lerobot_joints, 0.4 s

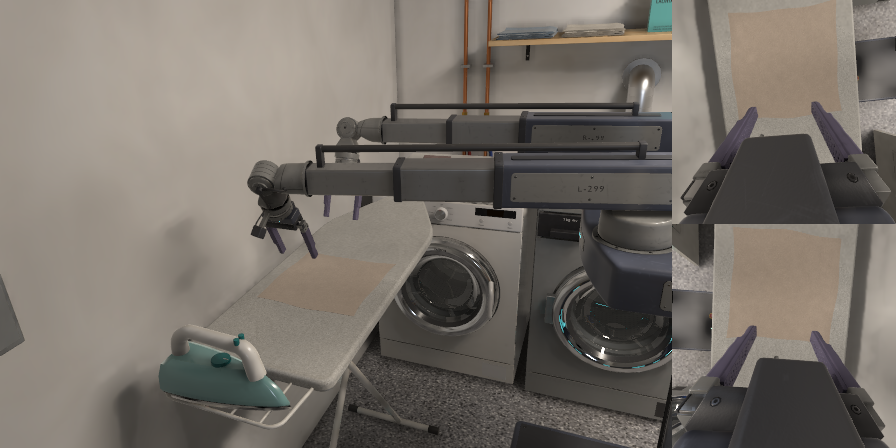R joints -4 156 156 24 -88 -86, 763 -30 1028, 0 40 -92, 100 -2 -1, 80. L joints 11 169 164 23 -95 -101, 769 211 1027, -1 -40 -92, -100 2 0, 80. Torso joints 757. Camera 137 1220 1596, 42 -82 -39, -90 -43 -8
{"right_j1.pos": -3.6, "right_j2.pos": 156.5, "right_j3.pos": 156.5, "right_j4.pos": 23.5, "right_j5.pos": -88.4, "right_j6.pos": -85.6, "right_grip.pos": 100, "left_j1.pos": 10.7, "left_j2.pos": 168.7, "left_j3.pos": 164.2, "left_j4.pos": 23.1, "left_j5.pos": -94.7, "left_j6.pos": -100.9, "left_grip.pos": 100, "t1.pos": 757.1}

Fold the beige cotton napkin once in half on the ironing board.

{"right_j1.pos": -3.7, "right_j2.pos": 156.8, "right_j3.pos": 156.8, "right_j4.pos": 23.0, "right_j5.pos": -88.3, "right_j6.pos": -85.4, "right_grip.pos": 100, "left_j1.pos": 10.5, "left_j2.pos": 168.5, "left_j3.pos": 164.0, "left_j4.pos": 22.6, "left_j5.pos": -94.5, "left_j6.pos": -100.7, "left_grip.pos": 100, "t1.pos": 709.1}
